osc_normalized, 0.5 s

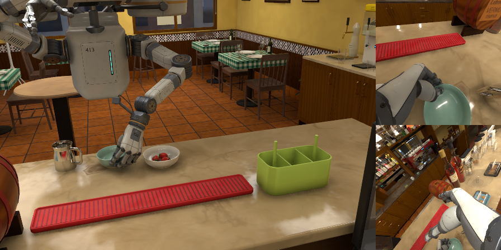R 457 -123 500, 72 50 -48, 47 -86 -19, 96, tips 15 -12 123, 21 106 124, 4 106 125, -13 107 122, -28 104 102. L 524 5 37, -21 -58 -79, -97 5 22, 0, tips 15 -40 123, 21 -51 126, 2 -52 125, -13 -46 121, -27 -49 109. Camera 1588 -3 559, -90 23 -36, 26 97 -3

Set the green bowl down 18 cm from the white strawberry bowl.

[0.000, 0.000, 0.000, 0.000, 0.000, 0.000, -1.00, 0.000, 0.000, 0.000, 0.000, 0.000, 0.000, 0.000, 0.000, 0.000, 0.000, 0.000, 0.000, 0.000, 0.000, 0.000, -0.004, 0.043, 0.271, 0.000, 0.000, 0.000, 0.99, -0.005, -0.006, 0.001, -0.002, 0.008, -0.002, 0.003, 0.006, 0.000, 0.000, 0.000, 0.000, 0.000, 0.000, 0.000]
